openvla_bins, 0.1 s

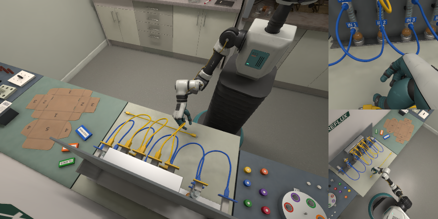R 133 90 836, 49 79 37, -67 62 -41, 15, tips 15 26 124, 15 68 125, 7 44 74, -10 40 66, -21 39 59. Base. Camera 1679, -4 -57 -82

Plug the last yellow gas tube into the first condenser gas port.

130 131 140 124 120 116 40 128 128 128 128 128 128 128 128 128 128 128 128 128 128 128 128 128 128
